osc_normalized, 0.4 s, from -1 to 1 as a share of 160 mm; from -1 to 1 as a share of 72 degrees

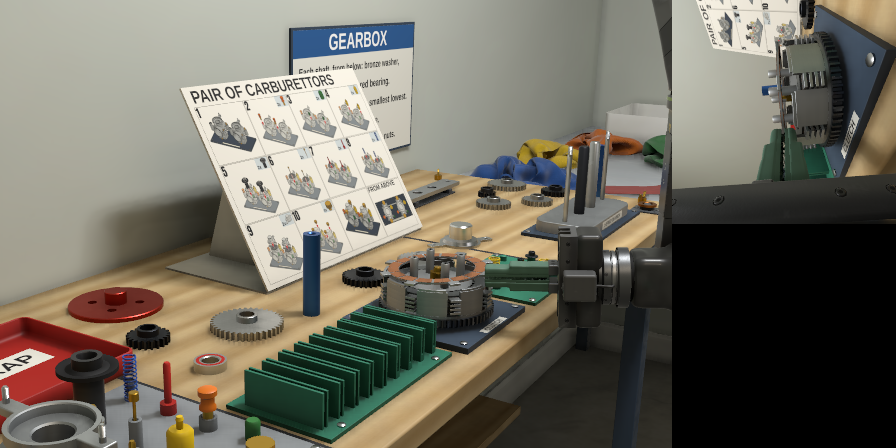R 394 -316 65, 95 -31 -6, -6 2 -100, 2. Base. Camera 713 662 394, -13 -96 -26, -99 13 1

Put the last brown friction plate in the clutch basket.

[-0.001, 0.000, -0.037, 0.000, 0.000, 0.000, 0.70, 0.000, 0.000, 0.000]
